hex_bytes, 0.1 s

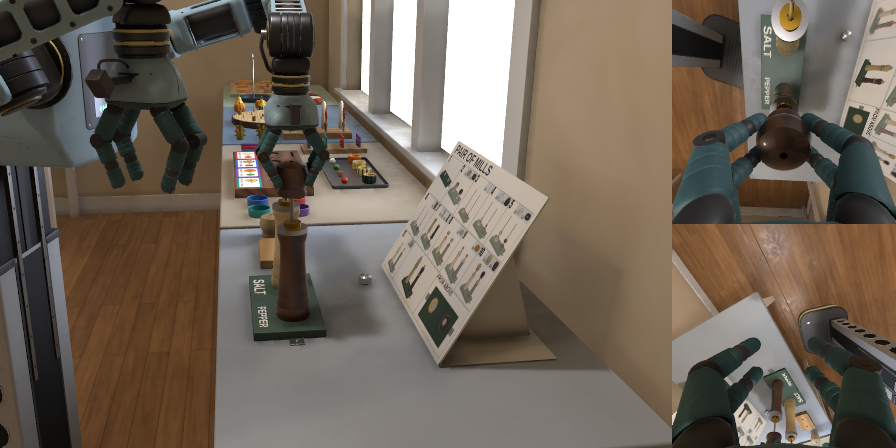R -210 200 795, 0 100 0, -95 0 32, 48, tips 18 -32 131, 19 32 131, -19 32 131, -19 -32 131. L -68 281 1114, 0 100 0, 98 0 20, 33, tips 19 25 130, 19 -25 131, -19 -25 131, -19 25 131. Base. Camera 542, 0 31 95, 100 -1 0

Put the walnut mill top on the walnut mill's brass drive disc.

80080080080080080091E8008008008008008008008008008008008007F67F8821800800800D4F800800800800800800800800800800800800800800800
